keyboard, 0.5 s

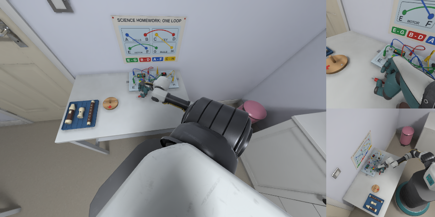R -116 604 459, -47 86 -19, -38 0 93, 12, tips 17 28 106, 18 66 107, 6 43 74, -10 40 66, -22 39 60. Base. Head -52 57. Camera 639, 6 87 50, 100 -7 0

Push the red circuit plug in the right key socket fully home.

> a1 f9 w3 e1
